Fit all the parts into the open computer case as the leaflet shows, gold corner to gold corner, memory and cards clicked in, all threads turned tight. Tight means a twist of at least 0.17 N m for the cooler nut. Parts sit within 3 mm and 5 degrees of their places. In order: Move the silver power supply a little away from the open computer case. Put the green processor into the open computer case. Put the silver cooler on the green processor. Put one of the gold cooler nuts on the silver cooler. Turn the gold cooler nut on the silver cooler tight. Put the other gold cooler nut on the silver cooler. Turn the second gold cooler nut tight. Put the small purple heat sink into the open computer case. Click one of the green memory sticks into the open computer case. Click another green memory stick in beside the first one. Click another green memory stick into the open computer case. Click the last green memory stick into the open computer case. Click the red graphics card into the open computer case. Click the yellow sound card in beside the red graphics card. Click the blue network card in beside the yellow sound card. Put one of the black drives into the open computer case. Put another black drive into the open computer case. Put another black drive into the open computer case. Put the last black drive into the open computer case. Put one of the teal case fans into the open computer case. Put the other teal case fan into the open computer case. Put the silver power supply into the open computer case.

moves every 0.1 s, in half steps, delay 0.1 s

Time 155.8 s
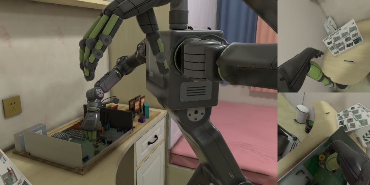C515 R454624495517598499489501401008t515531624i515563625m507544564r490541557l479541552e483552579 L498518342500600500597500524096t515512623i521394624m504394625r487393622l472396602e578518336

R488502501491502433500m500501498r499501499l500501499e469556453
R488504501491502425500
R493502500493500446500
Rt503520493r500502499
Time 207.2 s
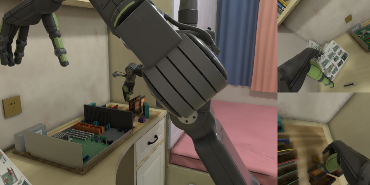C515 R481612626505599484468517593021t515522624i515572625m506543574r490540566l479539560e557565579 L451518374500600500596500472096t515512623i521394624m504394625r487393622l472396602e516518328

hold
R501498498
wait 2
R498502499
R498508499497500501500
R501522498
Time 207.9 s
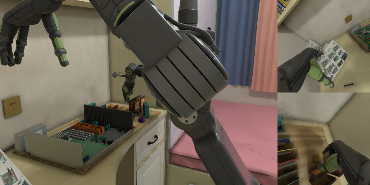C515 R481613625505599484468517593021t515522624i515572625m506543574r490540566l479539560e557565579 L451518374500600500596500472096t515512623i521394624m504394625r487393622l472396602e516518328

R501536498
R501544498
R500546500
R500542500
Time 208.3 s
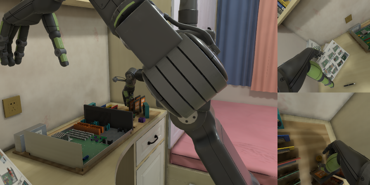C515 R481621625505598483468518593021t515522624i515572625m506543574r490540566l479539560e556568577 L451518374500600500596500472096t515512623i521394624m504394625r487393622l472396602e516518328

R500534500
R500524500
R501514498
hold
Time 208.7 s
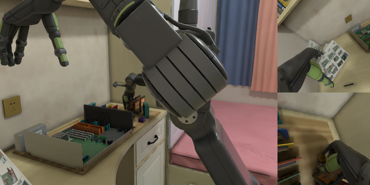C515 R481628625505598483468518593021t515522624i515572625m506543574r490540566l479539560e555571575 L451518374500600500596500472096t515512623i521394624m504394625r487393622l472396602e516518328

hold
R500498500
hold
Rt500505500i500495500
hold
Rt500505500i500494500
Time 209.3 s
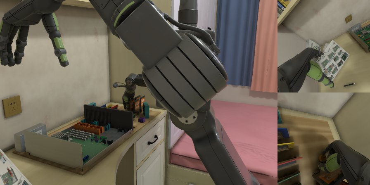C515 R481628625505598483468517593018t515524624i515570626m506543574r490540566l479539560e555571575 L451518374500600500596500472096t515512623i521394624m504394625r487393622l472396602e516518328

Rt500505500i500494500
Rt500504500i500494500
Rt500504500i500494500
Rt500504499i500495499
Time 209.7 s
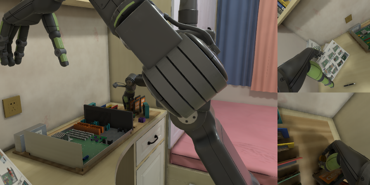C515 R481628625505598483468517593011t515528625i515565626m506543574r490540566l479539560e555571575 L451518374500600500596500472096t515512623i521394624m504394625r487393622l472396602e516518328

Rt501512496i502488496m500500498r500500498l500501498
Rt502520493i503481492m500500497r500500497l501500497
Rt502521493i504480492m500500497l501500497
Rt502521493i504479492m500500497r500500497l501501497
